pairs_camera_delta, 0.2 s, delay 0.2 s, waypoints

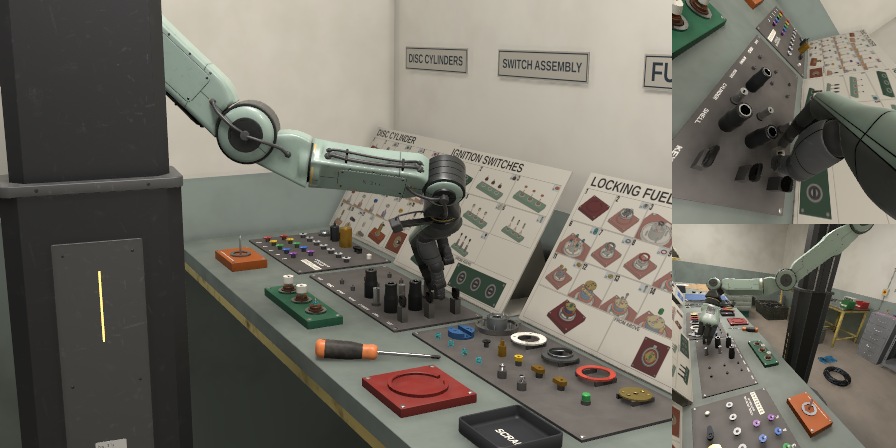R 190 120 1657, 21 94 26, -21 -22 95, 5, tips 19 38 149, 21 73 151, 8 52 82, -13 49 73. Base. Camera 1347, -1 -98 -22

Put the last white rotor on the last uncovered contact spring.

position x=-15 y=-45 z=-13 rotation rx=+0.0 ry=+6.7 rz=+1.9 grip=-5 thumb thumb_x=+1 thumb_y=+8 thumb_z=-2 index index_x=+1 index_y=-7 index_z=-3 middle middle_x=+0 middle_y=+0 middle_z=-2 ring ring_x=+0 ring_y=+1 ring_z=+0 | base forward=+0 left=+0 turn_left=+0.0
